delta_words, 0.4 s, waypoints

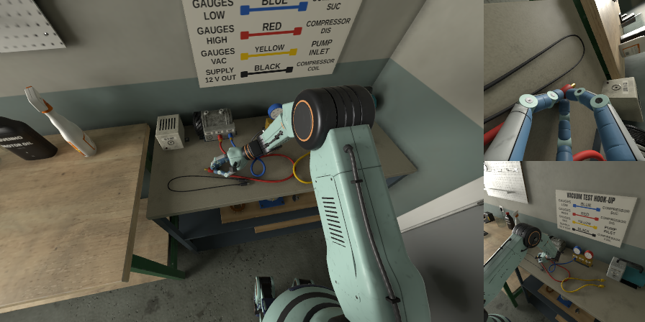R -108 643 418, -82 56 -8, -37 -42 83, 6, tips 0 -10 146, 10 6 146, -10 6 147. Base. Camera 668, 0 82 58, 100 0 0

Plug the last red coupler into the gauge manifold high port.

R away 16 tipaway 0 open 1t500498500i500500500m500500500
